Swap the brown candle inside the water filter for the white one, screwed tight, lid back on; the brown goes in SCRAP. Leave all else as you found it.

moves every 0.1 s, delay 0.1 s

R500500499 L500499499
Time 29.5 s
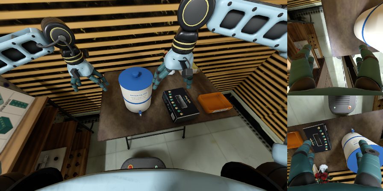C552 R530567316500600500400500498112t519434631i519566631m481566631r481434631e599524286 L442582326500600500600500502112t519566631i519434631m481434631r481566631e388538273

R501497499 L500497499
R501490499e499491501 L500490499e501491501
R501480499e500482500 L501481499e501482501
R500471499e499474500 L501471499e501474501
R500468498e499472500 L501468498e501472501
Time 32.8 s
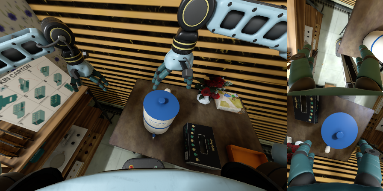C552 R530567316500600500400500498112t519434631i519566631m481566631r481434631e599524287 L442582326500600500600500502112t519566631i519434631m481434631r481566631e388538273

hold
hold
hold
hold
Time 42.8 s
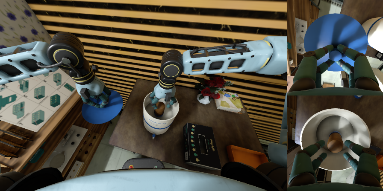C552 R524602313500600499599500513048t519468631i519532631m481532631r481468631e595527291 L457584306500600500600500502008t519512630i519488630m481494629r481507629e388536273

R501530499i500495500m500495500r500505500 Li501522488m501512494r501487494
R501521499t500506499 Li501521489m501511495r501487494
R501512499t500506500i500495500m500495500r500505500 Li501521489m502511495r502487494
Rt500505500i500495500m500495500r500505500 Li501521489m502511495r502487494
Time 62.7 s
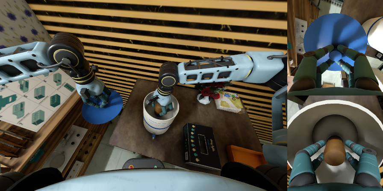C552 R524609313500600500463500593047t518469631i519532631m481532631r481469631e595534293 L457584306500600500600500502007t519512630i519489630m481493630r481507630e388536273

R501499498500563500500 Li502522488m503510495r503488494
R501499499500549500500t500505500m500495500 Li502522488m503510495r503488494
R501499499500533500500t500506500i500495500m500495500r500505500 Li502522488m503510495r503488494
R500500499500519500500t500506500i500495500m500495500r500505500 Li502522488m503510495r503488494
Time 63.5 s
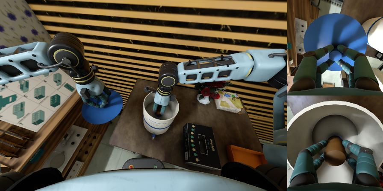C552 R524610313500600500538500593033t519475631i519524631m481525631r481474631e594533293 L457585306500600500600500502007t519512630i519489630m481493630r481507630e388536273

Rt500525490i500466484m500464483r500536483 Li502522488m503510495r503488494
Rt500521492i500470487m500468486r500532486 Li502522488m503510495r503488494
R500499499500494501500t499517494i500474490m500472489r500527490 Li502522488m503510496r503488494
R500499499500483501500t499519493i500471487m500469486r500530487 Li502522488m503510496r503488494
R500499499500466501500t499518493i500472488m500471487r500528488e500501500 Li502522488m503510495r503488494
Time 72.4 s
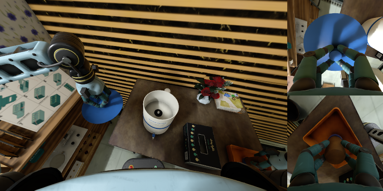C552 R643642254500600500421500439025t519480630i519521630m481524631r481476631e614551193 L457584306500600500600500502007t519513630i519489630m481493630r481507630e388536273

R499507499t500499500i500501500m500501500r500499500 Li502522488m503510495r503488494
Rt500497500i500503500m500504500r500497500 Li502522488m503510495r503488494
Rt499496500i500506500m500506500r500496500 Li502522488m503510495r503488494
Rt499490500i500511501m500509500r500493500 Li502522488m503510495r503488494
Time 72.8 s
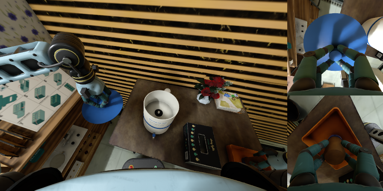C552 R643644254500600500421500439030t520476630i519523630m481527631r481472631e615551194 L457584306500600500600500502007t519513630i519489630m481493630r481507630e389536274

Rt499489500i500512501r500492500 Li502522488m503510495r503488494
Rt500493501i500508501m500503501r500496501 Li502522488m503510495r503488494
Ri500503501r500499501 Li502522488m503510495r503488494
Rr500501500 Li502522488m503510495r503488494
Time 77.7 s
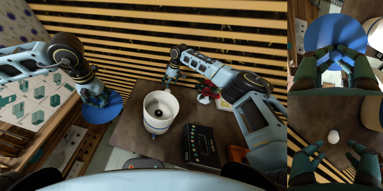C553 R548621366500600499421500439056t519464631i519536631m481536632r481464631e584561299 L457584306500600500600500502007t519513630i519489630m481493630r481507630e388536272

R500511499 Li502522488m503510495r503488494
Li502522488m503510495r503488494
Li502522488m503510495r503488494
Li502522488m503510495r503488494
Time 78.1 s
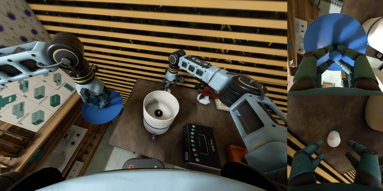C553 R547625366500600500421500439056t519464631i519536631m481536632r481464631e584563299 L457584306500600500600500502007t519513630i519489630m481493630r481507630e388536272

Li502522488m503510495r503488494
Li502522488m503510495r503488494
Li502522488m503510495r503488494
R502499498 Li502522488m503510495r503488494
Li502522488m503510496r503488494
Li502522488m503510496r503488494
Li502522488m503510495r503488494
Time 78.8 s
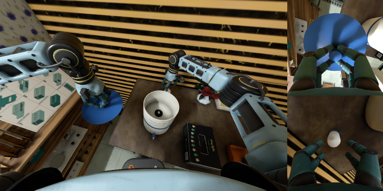C553 R548625366500600500421500439056t519464631i519536631m481536632r481464631e585563299 L457584306500600500600500502007t519513630i519489630m481493630r481507630e388536272

Li502522488m503510495r503488494
Li502522488m503510495r503488494
Li502522488m503510495r503488494
Li502522488m503510495r503488494
R501502499t500503500i500496500m500496499r500504500 Li502522488m503510495r503488494
R503507500t500509498i500486498m500486497r500514498 Li502522488m503510495r503488494
R504517501t500504499i500494499m500494499r500506499 Li502522488m503510495r503488494
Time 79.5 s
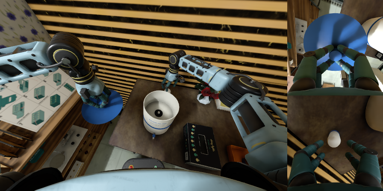C553 R548626366500600500421500439050t519467631i519533631m481532631r481467631e585563299 L457584306500600500600500502007t519513630i519489630m481493630r481507630e388536272

R504528502t499500500i500501500m500501500r500499500 Li502522488m503510495r503488494
R503538501t500497501i500505501r500495501e487513502 Li502522488m503510495r503488494
R502544500 Li502522488m503510495r503488494
R501542499t500505501i500496501m500496501r500504501 Li502522488m503510495r503488494
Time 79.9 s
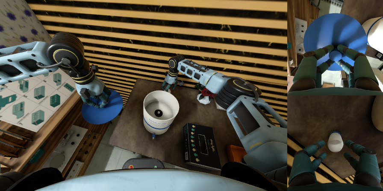C553 R549636367500600500421500439049t519467631i519532631m481532631r481468631e582567299 L457584306500600500600500502007t519513630i519489630m481493630r481507630e388536272

R501533499t500505500i500495500 Li502522488m503510495r503488494
R501522499t500505500i500495500r500505500 Li502522488m503510495r503488494
Rt500505500i500494500m500495500r500505500 Li502522488m503510496r503488494
R501505498t500505500i500495500m500494500r500506500 Li502522488m503510496r503488494
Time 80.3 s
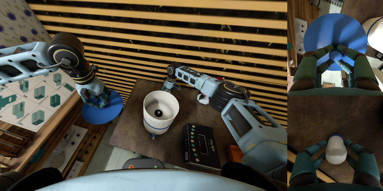C553 R549645367500600500421500439039t519473631i519528631m481528631r481473631e579570299 L457585306500600500600500502007t519513630i519489630m481493630r481507630e388536272

Rt500505500i500500499m500499500 Li502522488m503510495r503488494
Rt500501500i500501500r500502500 Li502522488m503510495r503488494
Rt500509497i500485496m500486496r500514496 Li502522488m503510495r503488494
Rt500518493i500470489m500471488r500527489 Li502522488m503510495r503488494
Rt500524490i500461482m500461481r500535482 Li502522488m503510495r503488494
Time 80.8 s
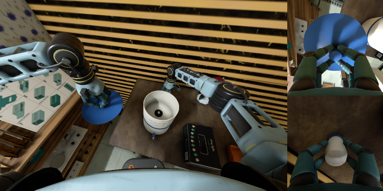C552 R549645367500600500421500439032t519477631i519525631m481525631r481477631e579571299 L457585306500600500600500502007t519513630i519489630m481493630r481507630e388536272

Ri500464482m500463482 Li502522488m503510495r503488494
R500496499500498500500m500465483 Li502522488m503510495r503488494
R500490499500496500500i500465483r500534483 Li502522488m503510495r503488494
R500477499500490501500 Li502522488m503510495r503488494
R500461498500483501500 Li502522488m503510495r503488494
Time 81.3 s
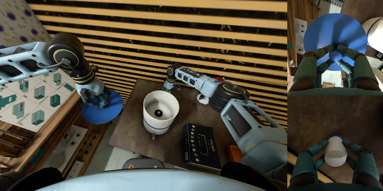C553 R549644367500600500422500437029t519478630i519523631m481523631r481478631e579570299 L457585306500600500600500502007t519513630i519489630m481493630r481507630e388536272

R501445498500476500500 Li502522488m503510495r503488494
R500430498500470500500 Li502522488m503510495r503488494
R501422496500465500500e514467501 Li502522488m503510495r503488494
R501417492500462500500e514463501 Li502522488m503510495r503488494
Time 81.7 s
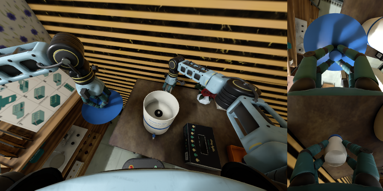C553 R549628367500600500440500420029t519478630i519524631m481523631r481478631e585562299 L457585306500600500600500502007t519513630i519489630m481493630r481507630e388536272

R501417484500459500500 Li502522488m503510495r503488494
R502418475500457500500 Li502522488m503510495r503488494
R503424463500457500500 Li502522488m503510495r503488494
R503431451499457500500 Li502522488m503510495r503488494
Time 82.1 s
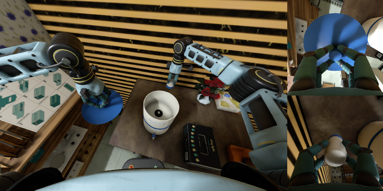C553 R549603363499600501479500402029t519478630i519524631m481523631r481478631e592552297 L457584306500600500600500502007t519513630i519489630m481493630r481507630e388536272

R501440440499457500500 Li502522488m503510495r503488494
R497450432499456500500e532484479 Li502522488m503510495r503488494
R488460427499456500500e525487482 Li502522488m503510496r503488494
R476471426499456500500e518490486 Li502522488m503510496r503488494
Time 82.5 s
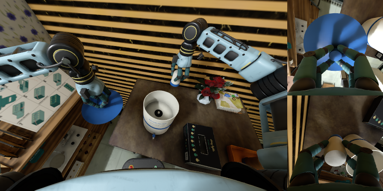C553 R549585345499600501525501403029t519478630i519524631m481523631r481478631e602547290 L457585306500600500600500502007t519513630i519489630m481493630r481507630e388536272

R463484429499455500500 Li502522488m503510495r503488494
R452498435499452499500 Li502522488m503510495r503488494
R448516444499453499500 Li502522488m503510495r503488494
R451536453499460500500 Li502522488m503510495r503488494
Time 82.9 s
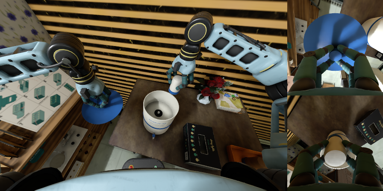C552 R538580325500600501567501426029t519478630i519523631m481523631r481478631e602546291 L457584306500600500600500502007t519513630i519489630m481493630r481507630e388536273

R460551465499470501500 Li502522488m503510495r503488494
R473558475499479501500e490523507 Li502522488m503510495r503488494
R484554484499487501500 Li502522488m503510495r503488494
R492542491499492501500 Li502522488m503510495r503488494
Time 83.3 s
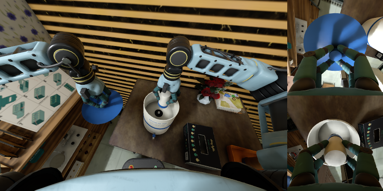C552 R526595315500600500587500451029t519478630i519523631m481523631r481478631e599552293 L457584306500600500600500502007t519513630i519489630m481493630r481507630e389536273

R497528495 Li502522488m503510495r503488494
Li502522488m503510495r503488494
Li502522488m503510495r503488494
Li502522488m503510495r503488494
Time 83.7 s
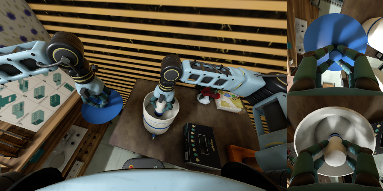C552 R525604313500600500590500455029t519478630i519523631m481523631r481478631e598555293 L457584306500600500600500502007t519513630i519489630m481493630r481507630e388536272

Li502522488m503510495r503488494
Li502522488m503510495r503488494
Li502522488m503510495r503488494
R500501499 Li502522488m503510495r503488494
R500503499 Li502522488m503510495r503488494
R500506499 Li502522488m503510495r503488494
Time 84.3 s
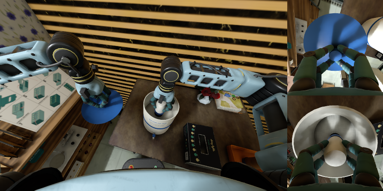C552 R525604313499600500590500455029t519478630i519523631m481523631r481478631e598555293 L457584306500600500600500502007t519513630i519489630m481493630r481507630e389536273

R500508498t499522491i501465483m501465483r501534482 Li502522488m503510495r503488494
R500509498 Li502522488m503510495r503488494
R500509499 Li502522488m503510495r503488494
R500508499 Li502522488m503510495r503488494
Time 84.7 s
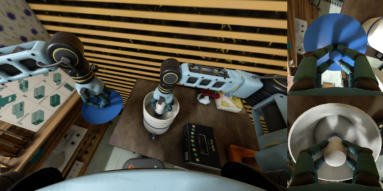C552 R524607313500600499590500455029t519478630i519524631m481523631r481478631e598556293 L457584306500600500600500502007t519513630i519489630m481493630r481507630e389536273

R500507499 Li502522488m503510495r503488494
R500506499 Li502522488m503510495r503488494
Li502522488m503510495r503488494
Li502522488m503510495r503488494
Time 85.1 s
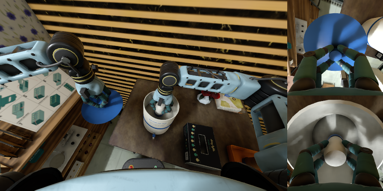C552 R524609313499600500590500455029t519478630i519523631m481523631r481478631e598557293 L457584306500600500600500502007t519513630i519489630m481493630r481507630e389536272

Ri501465483m501465483r501534483 Li502522488m503510495r503488494
Ri501465483m501465483r501534483 Li502522488m503510496r503488494
Ri501465483m501465483r501534483 Li502522488m503510496r503488494
Ri501465483m501465483r501534483 Li502522488m503510495r503488494
R501501499500503500500i501465483m501465483r501534483 Li502522488m503510495r503488494
R500501499501508500500i501465483m501465483r501534483 Li502522488m504510495r503488494
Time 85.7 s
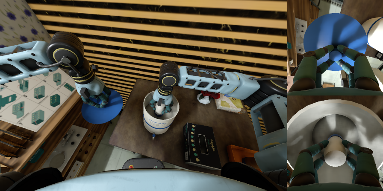C552 R524609313500600500589500455029t519478630i519523631m481523631r481478631e598557293 L457584306500600500600500502007t519513630i519489630m481493630r481507630e389536273

R500501499501519499500i501465483m501465483r501534483 Li502522488m503510495r503488494
R500501499500532499500i501465483m501465483r501534483 Li502522488m503510495r503488494
R500501499500547500500i501465483m501465483r501534483 Li502522488m503510495r503488494
R500501499500561500500i501465482m501465483r501534482 Li502522488m503510495r503488494
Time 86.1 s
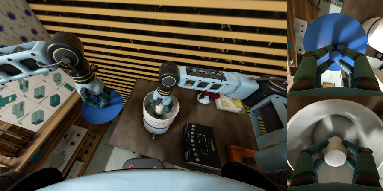C552 R524609314501600500574500433029t519478630i519524631m481523631r481478631e598558294 L457584306500600500600500502007t519513630i519489630m481493630r481507630e389536273

R501501499501571500500i501465483m501465483r501534483e501503499 Li502522488m503510495r503488494
R501501499500576500500i501465483m501465483r501534483 Li502522488m503510495r503488494
R501501499500579500500i501465483m502465483r501534483 Li502522488m503510495r503488494
R501501499500580500500i502465482m502465483r502534482 Li502522488m503510495r503488494
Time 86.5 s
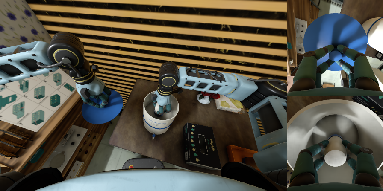C552 R524610313500600500507500400029t519478630i519524631m481523631r481478631e598559293 L457585306500600500600500502007t519513630i519489630m481493630r481507630e389536273

R501501499501580500500i502465482m502465483r502534482e499503500 Li502522488m503510495r503488494
R500501498501580500500i502465483m502465483r502534483 Li502522488m503510495r503488494
R500501498501580500500i502465483m502465483r502534483 Li502522488m503510495r503488494
R500500498500580501500i502465483m502465483r502534482 Li502522488m503510495r503488494
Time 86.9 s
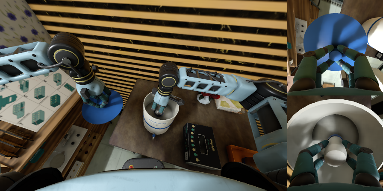C552 R524610313500600501430501429029t519478630i519523631m481523631r481478631e598560293 L457584306500600500600500502007t519513630i519489630m481493630r481507630e388536273

R500500498500580501500i502465483m502465483r502534482 Li502522488m503510495r503488494
R500500498500580500500i502465483m502465483r502534482e501505499 Li502522488m503510495r503488494
R500501498500580500500i502465483m502465483r502534482 Li502522488m503510495r503488494
R500501498500580500500i502465483m502465483r502534482 Li502522488m503510495r503488493
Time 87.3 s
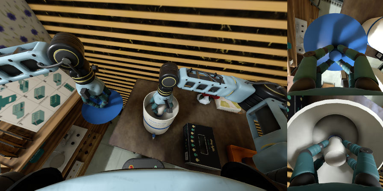C552 R524610313500600500400500506029t519478630i519523631m481523631r481478631e598562293 L457585306500600500600500502007t519513630i519489630m481493630r481507630e388536272

R500500498500580500500i502465483m502465483r502534482 Li502522488m503510495r503488493
R500500498500580500500i502465483m502465483r502534482e499504500 Li502522488m503510495r503488494
R500500499500580500500i502465483m502465483r502534482 Li502522488m503509495r503488494
R500500499501580500500i502465483m502465483r502534482 Li502522488m503509496r503488494
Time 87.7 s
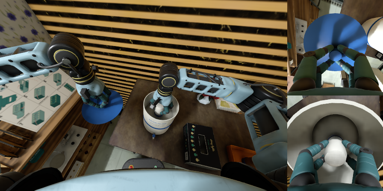C552 R524610313500600500438500579029t519478630i519523631m481523631r481478631e597564292 L457585306500600500600500502007t519513630i519489630m481493630r481507629e388536273

R500500499501580500500i502465483m502465483r502534482 Li502522488m503510496r503488494
R500500499501579500500i502465483m502465483r502534482 Li502522488m503510496r503488494
R500500499500579500500i502465483m502465483r502534482e499507499 Li502522488m503510495r503488494
R500500499500579500500i502465483m502465483r502534482 Li502522488m503510495r503488494
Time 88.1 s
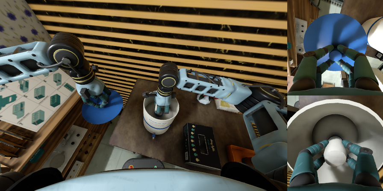C552 R524610313500600500518500598029t519478630i519523631m481523631r481478631e597566292 L457584306500600500600500502007t519513630i519489630m481493630r481507629e389536273

R500500499500580500500i502465483m502465483r502534482 Li502522488m503510495r503488494
R500500499501580500500i502465483m502465483r502534482e497505500 Li502522488m503509496r503488494
R500500499501573500500i502465483m502465483r502534482 Li502522488m503509496r503488494
R500500499501562500500t499521492i502465483m502465483r502534482 Li502522488m503509496r503488494
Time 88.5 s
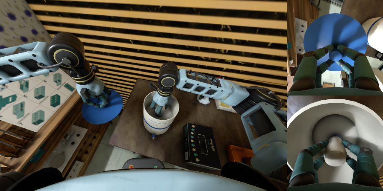C552 R524610313500600500585499552029t519478630i519523631m481523631r481478631e597568292 L457585306500600500600500502007t519513630i519489630m481493630r481507629e389536273

R500501499500545500500t499511496i501481493m501481493r501519493 Li502522488m503510495r503488494
R500501499500527500500t501500500i500499500m500499500r500499500 Li502522488m503510495r503488494
R500501499500512500500t500498500i500502500m500502500r500498500 Li502522488m503510495r503488494
R501501499500501500500t500496500i500504500m500504500r500496500 Li502522488m503509496r503488494
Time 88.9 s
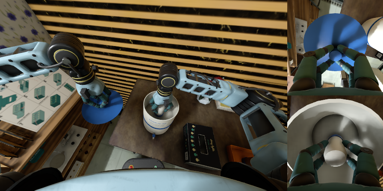C552 R524610313500600500599500516033t520476630i519525631m481525631r481476631e596569292 L457585306500600500600500502007t519513630i519489630m481494630r481507629e388536273

R501501499500489500500t499493500i500506500m500506500r500493500 Li502522488m503509496r503488494
R501500499500475500500t499492500i500507500m500507500r500492500 Li502522488m503509496r504488494
R500499499500458500500t499495501i500504500m500505500r500494500 Li502522488m503510495r504488494
R500499499500441500500t500498501m500502500r500498500e501492502 Li502522488m503510495r504488494
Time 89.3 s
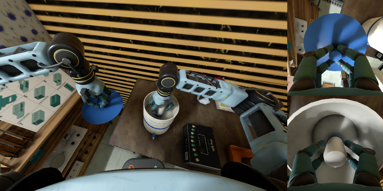C552 R524610313500600500594500535047t519469630i519531631m481531631r481469631e596569292 L457585306500600500600500502007t519513630i519489630m481493630r481507629e388536273

R500499499500429500500 Li502522488m503510496r504488495
R501499499500422500500 Li502522488m503509496r504488495
R501499499500419500500 Li502522488m503509496r504488494
R501500499500417500500 Li502522488m503510495r504488494
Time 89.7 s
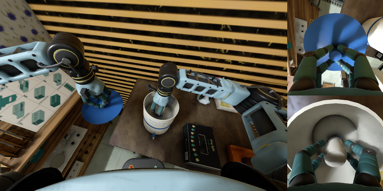C552 R524610313500600500542499591047t519468631i519532631m481532631r481468631e597566292 L457584306500600500600500502007t519513630i519489630m481493630r481507630e389536273

R500500499500417500500 Li502522488m503510495r504488494
R500500499500417500500e501492501 Li502522488m504510495r504488494
R500499499500417500500 Li502522488m503510495r504488494
R501499499500417500500 Li502522488m503510496r504488494
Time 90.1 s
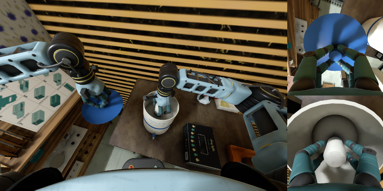C552 R524610313500600501456499590047t519468631i519532631m481532631r481468631e597564292 L457585306500600500600500502007t519513630i519489630m481493630r481507630e388536273

R501500499500417499500 Li502522488m503510496r504488494
R501499499500417499500 Li502522488m503510495r504488494
R500499499500416499500 Li502522488m504510495r504488494
R500499499499416500500e499493502 Li502522488m504510495r504488494
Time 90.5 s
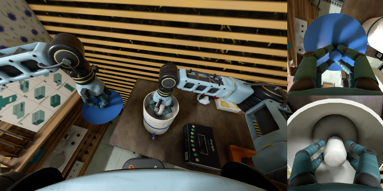C552 R524610313500600501403500523047t519468631i519532631m481532631r481468631e598563293 L457585306500600500600500502007t519513630i519489630m481493630r481507630e388536273

R500500499499417500500 Li502522488m504510495r504488494
R501500499500417500500 Li502522488m504510495r504488494
R501499499500417500500 Li502522488m504510495r504488494
R500499498500417500500 Li502522488m504510495r504488494
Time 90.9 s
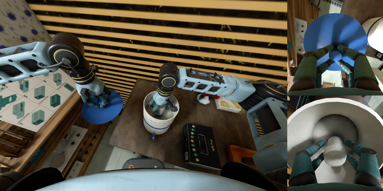C552 R524610313500600500421500439047t519468631i519532631m481532631r481468631e598561293 L457585306500600500600500502007t519513630i519489630m481493630r481507630e389536273

R500499498500423499500t500505500i500495500m500495500r500504500e498494502 Li502522488m504510495r504488494
R500500499500433500500 Li502522488m504510495r504488494
R500500499500449500500t500505500r500504500 Li502522488m504510495r504488494
R501500499500466500500t500505500i500495500m500495500r500504500 Li502522488m504510495r504488494
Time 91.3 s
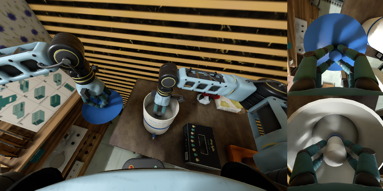C552 R524610313500600500484500401039t519473631i519528631m481528631r481472631e598560293 L457585306500600500600500502007t519513630i519489630m481493630r481507630e389536273

R501500499500480500500t500505500i500495500m500495500r500504500 Li502522488m504510495r504488494
Rt499500500r500504500 Li502522488m504510495r504488494
Rt500499500i500501500m500501500r500501500 Li503522488m504510495r504488494
Rt500510497i500487496m500487496r500513497 Li503522488m504510495r504488494
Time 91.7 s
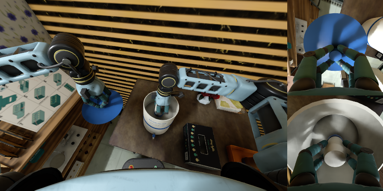C552 R524610313500600500501500400036t519474631i519526631m481526631r481474631e598560293 L457585306500600500600500502007t519513630i519489630m481493630r481507630e388536273

R500499499t500520493i500473490m500473490r500526491 Li503522488m504510495r504488494
Rt500520493i500472489m500472489r500527490 Li503522488m504510495r504488494
Rt500517494i500474490m500474490r500524491 Li503522488m504510495r504488494
Li503522488m504510495r504488494
Rt499519493i500471488m500472488r500527488 Li503522488m504510495r504488494
Rt499521492i500468486m500469486r500531486 Li503522488m504510495r504488494
Rt499523490i500465483m500466483r500534483 Li503522488m504510495r504488494
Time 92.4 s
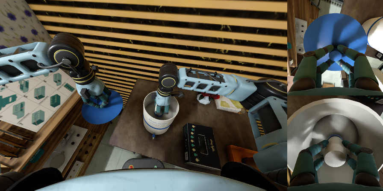C553 R524610313500600500501500400030t519478630i519524631m481523630r481477630e598560293 L457585306500600500600500502007t519513630i519489630m481493630r481507630e388536272

Rt499518494i500473489m500473489r500526490 Li503522488m504510495r504488494
Rt499518493i500472488m500472488r500527488 Li503522488m504510495r504488494
Rt499521492i500468486m500469486r500530486 Li503522488m504510495r504488494
R500498499501500500500t499516495i500475491m500475491r500524491 Li503522488m504510495r504488494
Li503522488m504510495r504488494
R500498499501502500500i500475490 Li503522488m504510495r504488494
R500498499500512500500m500475490 Li503522488m504510495r504488494
R500498499500525500500 Li503522488m504510495r504488494
R500498499500544500500 Li503522488m504510495r504488494
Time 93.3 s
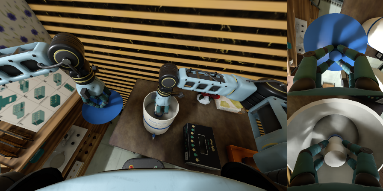C552 R524610313500600500496500400030t519477630i519524631m481523631r481477631e598560293 L457585306500600500600500502007t519513630i519489630m481493630r481507630e388536272

R500498499501559500500e500502500 Li503522488m504510495r504488494
R500499499501570500500t499517494i500473489m500473489r500525490 Li503522488m504510495r504488494
R500499499501575500500t499520493i500470487m500470487r500529488 Li503522488m504510495r504488494
R500498499500578500500t499522491i500467484m500467484r500532485e500502500 Li503522488m504510495r504488494
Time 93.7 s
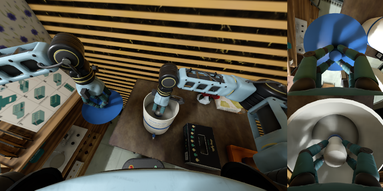C552 R524610313500600500440500420030t519477630i519524631m481523631r481477631e598561293 L457585306500600500600500502007t519513630i519489630m481493630r481507630e388536272

R500498499500578500500t499523491i500465483m500466483r500534484 Li503522488m504510496r504488494
R500498499500578500500 Li503522488m504510496r504488494
R500498499500578500500 Li503522488m504510495r504488494
R500498499500578500500 Li503522488m504510495r504488494
